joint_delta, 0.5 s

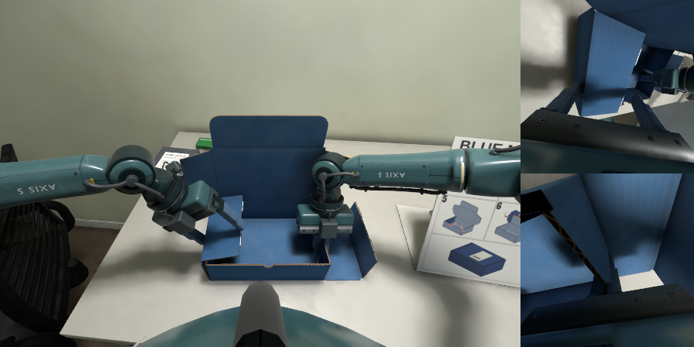R joints 80 32 -108 94 -80 79 -122, 376 -137 18, -37 0 -93, 1 -100 0, 3. L joints 78 52 -95 119 -89 52 -117, 380 85 108, 1 -53 -85, 0 -85 53, 91. Torso joints 382. Base. Head 0 44. Camera 110 0 534, 72 0 -69, 0 -100 0

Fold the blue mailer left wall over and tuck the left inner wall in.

R489493497482510505488503 L489518497492508500468454
